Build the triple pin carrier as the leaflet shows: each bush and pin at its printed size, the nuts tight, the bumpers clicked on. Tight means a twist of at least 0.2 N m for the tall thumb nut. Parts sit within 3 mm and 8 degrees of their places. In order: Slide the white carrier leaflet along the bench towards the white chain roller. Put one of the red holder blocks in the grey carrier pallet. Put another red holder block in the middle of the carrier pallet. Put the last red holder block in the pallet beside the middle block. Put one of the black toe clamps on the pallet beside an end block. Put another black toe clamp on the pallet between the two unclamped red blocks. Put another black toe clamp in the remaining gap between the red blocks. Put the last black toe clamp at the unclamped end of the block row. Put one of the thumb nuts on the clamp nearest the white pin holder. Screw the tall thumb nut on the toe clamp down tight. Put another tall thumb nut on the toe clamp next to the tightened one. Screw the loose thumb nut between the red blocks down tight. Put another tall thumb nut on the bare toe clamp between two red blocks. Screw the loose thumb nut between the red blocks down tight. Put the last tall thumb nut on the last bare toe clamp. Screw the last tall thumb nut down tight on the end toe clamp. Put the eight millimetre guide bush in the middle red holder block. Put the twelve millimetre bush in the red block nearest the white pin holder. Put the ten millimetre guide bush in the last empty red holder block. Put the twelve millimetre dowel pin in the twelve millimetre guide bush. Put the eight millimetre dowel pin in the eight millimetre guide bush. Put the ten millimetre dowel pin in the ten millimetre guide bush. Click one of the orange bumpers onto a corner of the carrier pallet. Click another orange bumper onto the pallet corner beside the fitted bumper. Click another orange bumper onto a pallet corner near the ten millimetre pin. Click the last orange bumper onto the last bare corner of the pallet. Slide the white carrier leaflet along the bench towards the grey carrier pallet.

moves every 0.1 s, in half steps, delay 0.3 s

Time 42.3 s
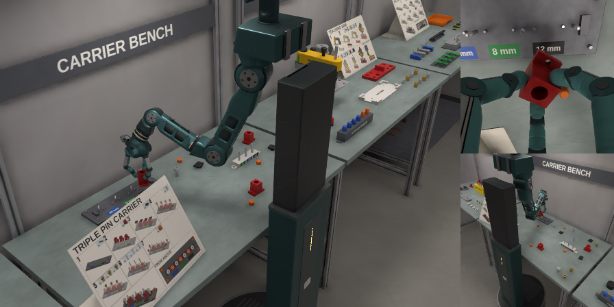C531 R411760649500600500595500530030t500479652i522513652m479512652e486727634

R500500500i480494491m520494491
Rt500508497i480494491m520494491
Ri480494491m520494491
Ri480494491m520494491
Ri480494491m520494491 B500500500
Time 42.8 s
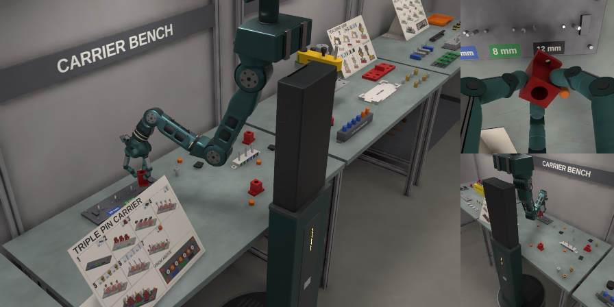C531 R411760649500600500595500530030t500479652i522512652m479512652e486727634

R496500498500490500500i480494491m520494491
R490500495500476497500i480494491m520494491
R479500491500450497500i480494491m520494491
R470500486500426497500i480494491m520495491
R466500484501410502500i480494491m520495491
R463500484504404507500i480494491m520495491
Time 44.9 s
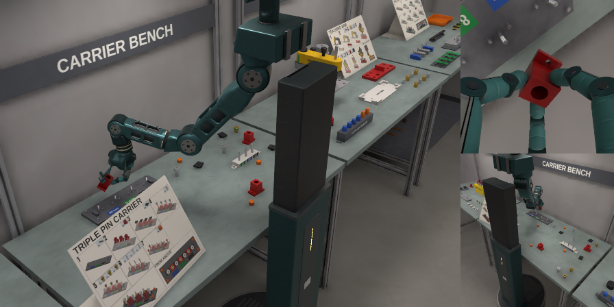C531 R381761642447585503415447493031t500479652i522513652m479512652e461712631

R512496490527410464500i480495491m520495491
R509496489524406466500t500507497i480495491m520495491
R504496489521406472500i480495491m520495491
R498498488517404477500i480495491m520496491
R491498487513402481500i480495491m520496491
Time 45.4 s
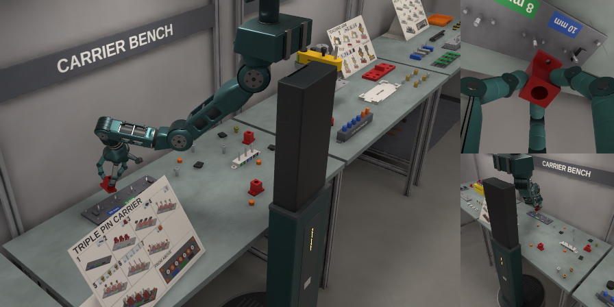C531 R384760640475597493441479422031t500479652i522512652m479512652e454706627

R483500486508400488500i480495491m520496491
R477502485503400495500i480495491m520496491
R477508488503412500500i480495491m520496491
R478514490503426503500i480495491m520496492
R485520492501452504500i480495491m520496492
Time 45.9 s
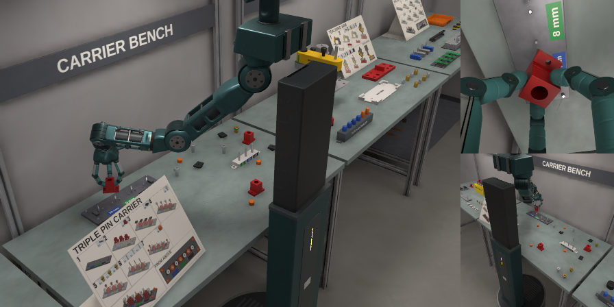C531 R383760637500600497527497404031t500479652i522512652m479512652e453705622

R493524495501476504500i480495491m520496492
R499520498500490503500i480495491m521496492
Ri480495491m521496492
Ri480495491m521496491
Ri480495491m521496491
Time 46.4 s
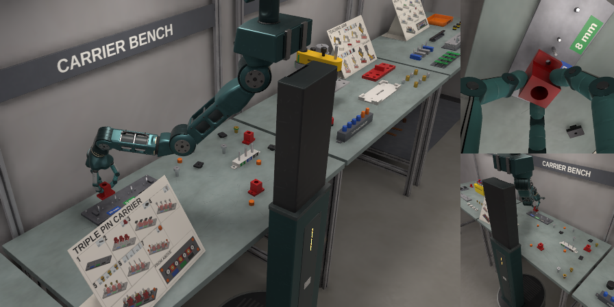C531 R378765634501600501575500434031t500479652i522512652m479512652e457709623

Ri480495491m521496491
R504504489i480495491m521496491
R507510478498498501500i479495491m521496491
R507518481i479495491m521496491
R503522492i479496491m521496491
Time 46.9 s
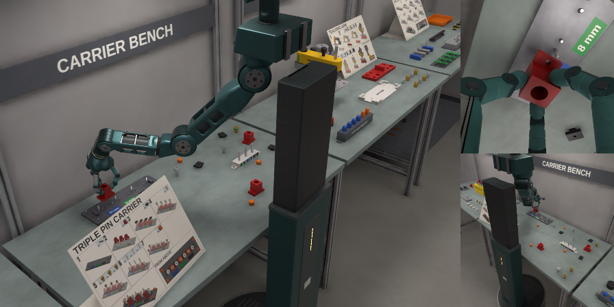C531 R378766633500600500576500435031t500479652i522512652m479512652e458710623

R500516497500498500500i479496491m521496491
R500506500i479496491m521496491
Ri479496491m521496491
Ri479496491m521496491
Ri479496491m521496491
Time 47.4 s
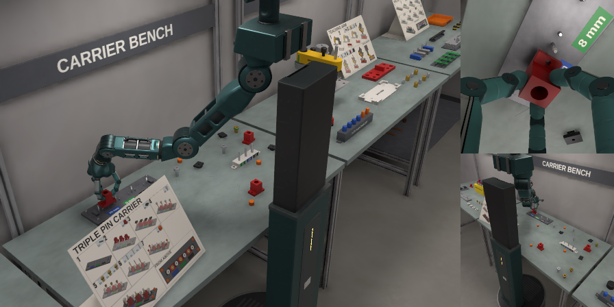C531 R379770630499600500577500437031t500479652i522512652m479512652e459711622

Ri479496491m521496491
Ri479496491m521496491
R500502500i479496491m521496491
R500508500i479496491m521496491
R500510500i479496491m521496491
R500512500i479496491m521496491
R500512500i479496491m521496491
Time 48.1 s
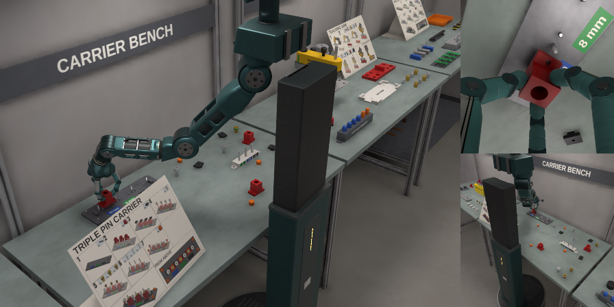C531 R379771631499600500577500437031t500479652i522512652m479512652e459711622

R500512500i479496491m521496491
R500508500i479496491m521496491
Ri479496491m521496491
R500504500i479496491m521496491
R500508500i479496491m521496491
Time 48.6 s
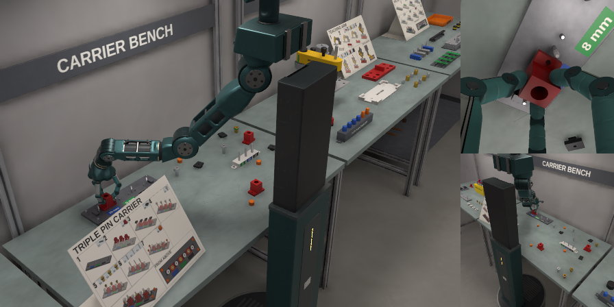C531 R379774630499600500577500437031t500479652i522512652m479512652e459711622

Ri479496491m521496491
Ri479496491m521496491
Ri479496491m521496491
Ri479496491m521496491
R500502500t500506498i484494493m516494494
R500500500t500502499i492498498m508499498
Rt500499500i501500500m499500500
R500500500t500499500
Rt500498500i501501500m499501500
Rt500498500i501501500m499501500
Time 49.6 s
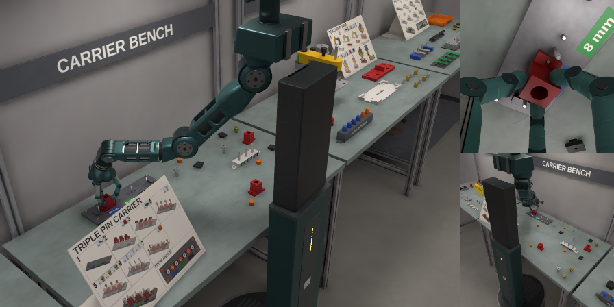C531 R379775630499600500577500437033t500478652i522513652m478513653e458711622

Rt500495500i503502500m496502500
Rt500492500i506504500m494504500
Ri505503500m496502500
Ri502501500
R500486500
R500466500t500498500i501500500m499501500
R504464507t500498500
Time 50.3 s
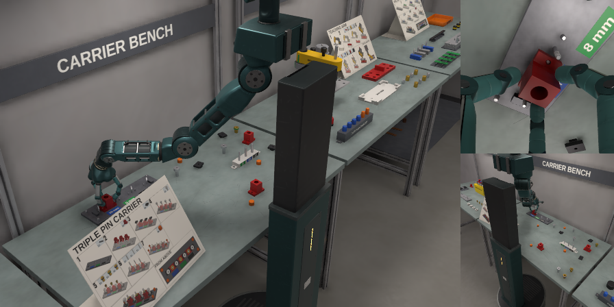C531 R379775630499600500577500437048t500469652i529517652m472516653e458711622

R511474519502502499500t500498500
R524486543502506499500
R536494570500508500500
R545500593500508500500
R554500606499512498500
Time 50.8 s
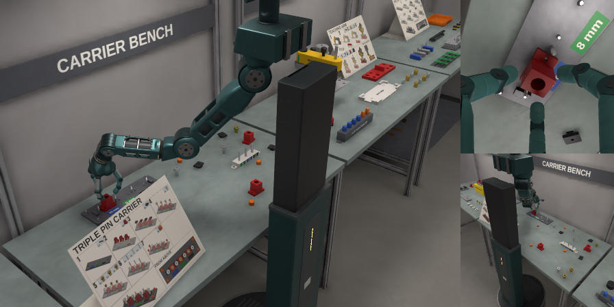C531 R380768633499600500577501436051t500466652i529517652m471517653e461713624

R558500611499514498500
R556500612500514500500
R556500612502514499500
R556500612502514499500
R558502611502514499500
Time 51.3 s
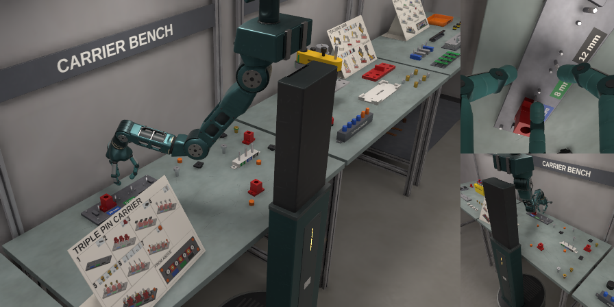C531 R392768658499600499570500429051t500466652i530517652m471517653e469719633

R556500612500516500500
R556498612500516500500
R556500612502514499500
R555500611502514499500
R557500609500514500500
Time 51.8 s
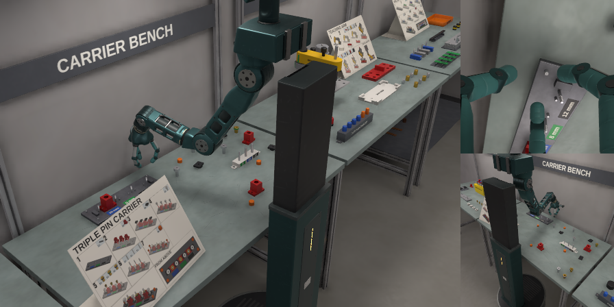C531 R408768689500600499559500420051t500466652i530517652m471517653e477721645

R549500595501510502500
R538500575503508500500
R523500551
R508502530502502499500
R496504517t500495501
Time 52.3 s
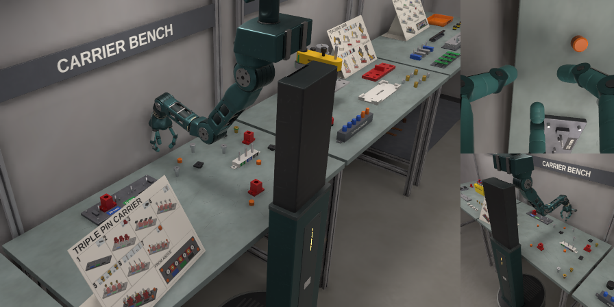C531 R424768718500600499549499413051t500467652i530517652m471517653e480717658

hold
R491502508t500494501
Rt500494500
R491500508497500500500t500493500
B497500504
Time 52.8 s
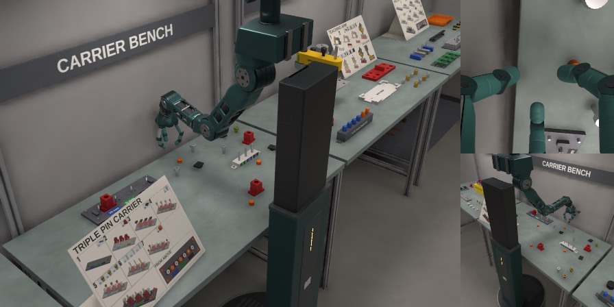C531 R428769724500600501547501412050t500469653i530517652m471517653e481716661

Rt500493500 B490500514
Rt500494500 B480500527
R492498496 B470499540
R499496488t500501500 B462498551
Rt500504500 B455497560
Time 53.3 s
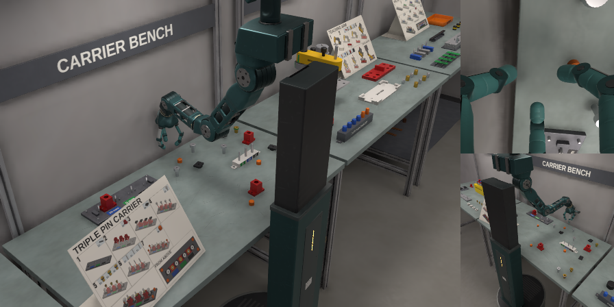C531 R427769722499600501548501412053t500463652i530517652m471517653e483716657

Rt500504500 B449497565
R502498499t500503500 B445496570
B443496574
R500500500 B441496575
B442496573
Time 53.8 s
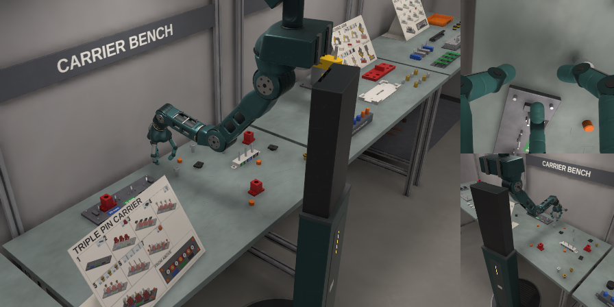C531 R426769683500600500566500425052t500465652i530517652m471517653e495715631

B445496571
B449497566
R499502504 B454497558
B461498549
B469498538
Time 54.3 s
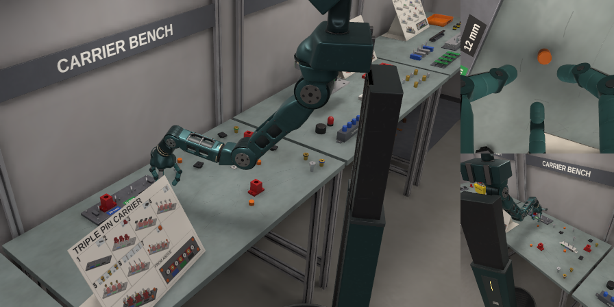C531 R436769638500600500583500445052t500466652i530517652m471517653e513715609

B478499527
R496504502 B488499515
R496504504 B494499503
B490499491
B477500477
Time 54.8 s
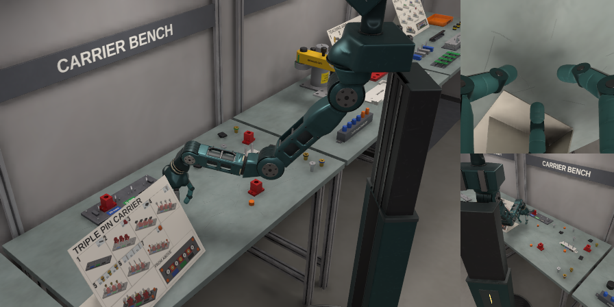C531 R450769611500600500592500460052t500466652i530517652m471517653e531716595

R506496502 B463501463
R514490503 B452501452
R514488503 B445502446
B440503440
B440503440
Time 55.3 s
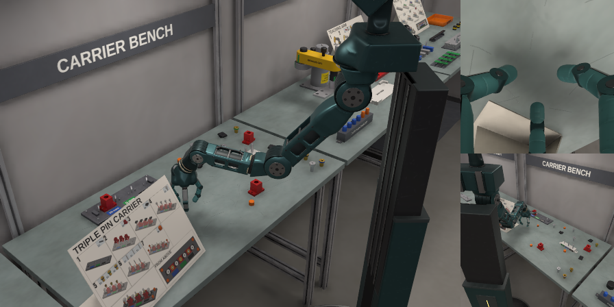C531 R463770622501600500589499454052t500466652i530517652m471517653e548715602

R496504499 B443503444
B449503449
B459502459
R497500499 B470501471
B484501485
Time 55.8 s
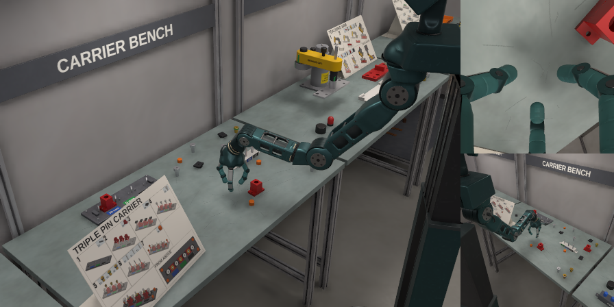C531 R502769647500600500578500438052t500466652i530517652m471517653e577715610

R490506497
hold
hold
R500500500
hold
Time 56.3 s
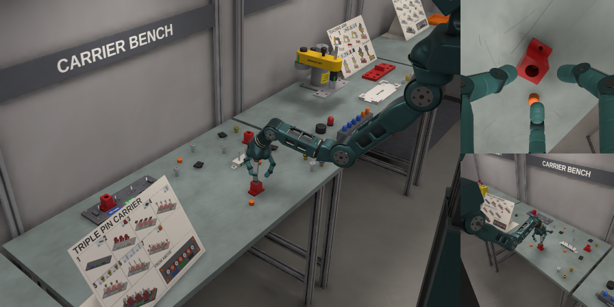C531 R523768656499600500572501431052t500466652i530517652m471517653e593716613

hold
hold
hold
hold
hold
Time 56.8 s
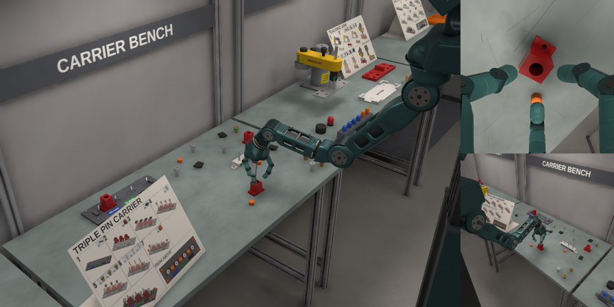C531 R522769656500600500572500431052t500466652i530517652m471517653e593716613

R502504506500502500500 B500500500
R501508513500504500500
hold
R500504504
R498502501
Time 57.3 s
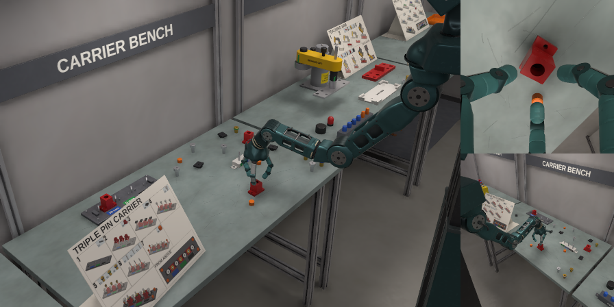C531 R521770656500600500572500430052t500466652i530517652m471517653e592715613

hold
hold
hold
R503510503500502500500
R504522505t500503500i498499500m503498500
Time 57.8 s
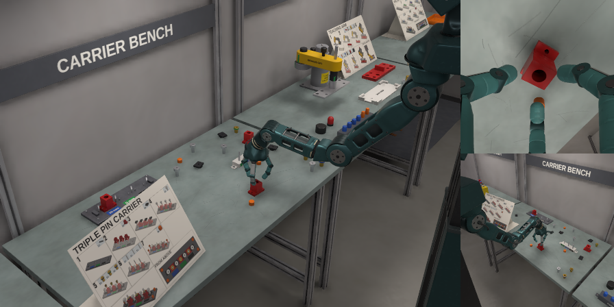C531 R521771657500600500571500430052t500466652i530517652m471517653e592715614

R503530503t500505500i496498500m505497500
R500530500t500505500i496498500
R500522500t500505500i496498500m505497500
R500512500t500505500i496498500m505497500
Rt500505500i496498500m505497500
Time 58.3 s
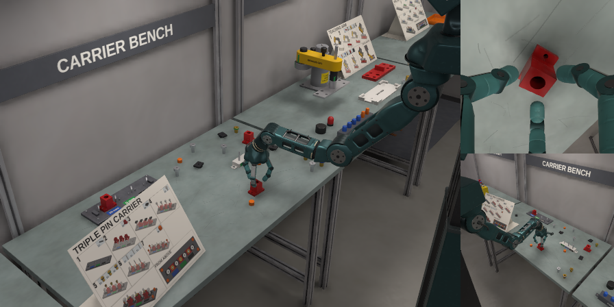C531 R522775658500600500570500429045t500469652i527516652m474515653e592715614

Rt500505500i496498500m502499500
Rt500501500i499500500
Rt500505498i493496497m508495496
R499498498t500509496i488493494m514492493
R500480496
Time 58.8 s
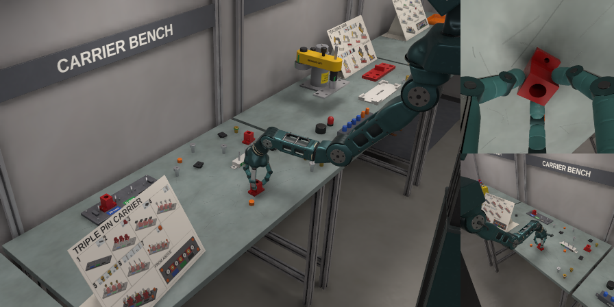C531 R522778658500600500570500429035t500475653i524514653m478513653e592715614

R499456487i488493495m513493495
R494426464502496499500
R490402437502492499500t500508497i488493495
R486390406500490500500t500510496i486492494m515492493
R484388386499486498500t500511495i484491493m517491492
R482388376499484498500m517490491
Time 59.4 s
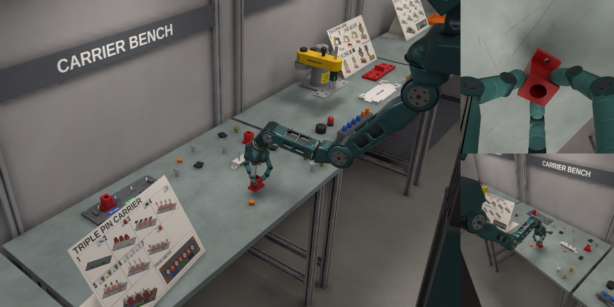C531 R521769654500600500571500430033t500477652i523513652m479512652e593716612

R482386374499484498500t500511495
R481384372497484499500i484491493
R481386372497482499500
R481392372499482498500
R482400374499482498500
